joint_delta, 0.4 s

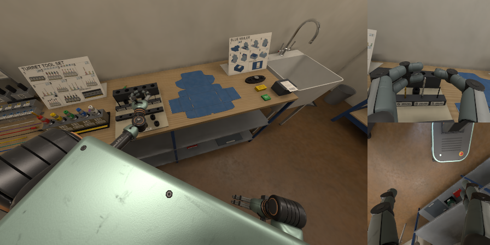R joints -36 10 135 8 -98 -83, 226 -259 47, 1 0 -100, 1 100 0, 126, tips 0 -75 146, 12 74 147, -12 74 147. L joints -16 30 101 -73 -40 -161, 529 509 211, 83 55 4, 54 -83 10, 19, tips 0 18 130, 12 -18 131, -12 -17 131. Torso joints 869. Base. Head 24 57. Camera 116 28 738, 50 23 -84, 41 -91 0

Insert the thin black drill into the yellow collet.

R501502499502500501500t500500500i500500500m500500500 L520481480497510484501t500500500i500500500m500501500 B500500500 E500500
